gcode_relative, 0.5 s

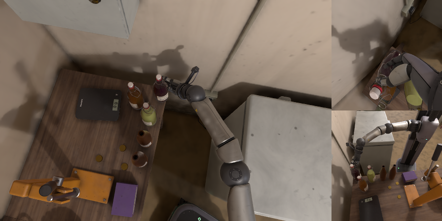R 613 -611 204, 98 -6 -20, -21 -19 -96, 20, tips 14 17 105, 13 62 107, 5 36 61, -8 34 55. Camera 416 -283 1037, 15 -24 -96, -85 -52 0

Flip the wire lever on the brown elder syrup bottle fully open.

G91 G1 X-0.9 Y0.0 Z0.5 A0.0 B0.0 C0.0 S50.9
M100 (thumb) -0.6 -5.6 -1.1
M100 (index) -0.6 10.7 -2.5
